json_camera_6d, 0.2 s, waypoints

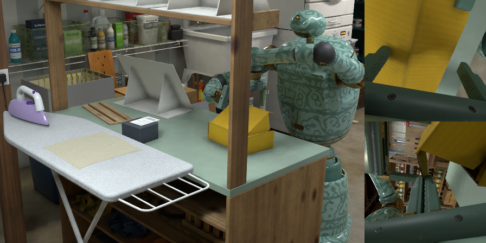R 265 -83 2356, 61 25 -75, -30 95 8, 2. L 301 -69 2271, 0 95 32, 79 -20 58, 109. Base. Camera 1614, 0 -95 -31
{"right": {"position": [0.265, -0.083, 2.356], "rotation": [-0.738, -0.176, -0.651, -0.296, 0.952, 0.077], "gripper": 0.002}, "left": {"position": [0.301, -0.069, 2.271], "rotation": [-0.616, -0.251, 0.747, 0.788, -0.200, 0.583], "gripper": 0.109}, "base": [0.000, 0.000, 0.000]}

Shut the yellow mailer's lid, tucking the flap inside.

{"right": {"position": [0.259, -0.070, 2.354], "rotation": [-0.607, -0.467, -0.643, -0.515, 0.847, -0.129], "gripper": 0.000}, "left": {"position": [0.297, -0.060, 2.270], "rotation": [-0.616, -0.254, 0.746, 0.784, -0.100, 0.613], "gripper": 0.107}, "base": [0.000, 0.000, 0.000]}
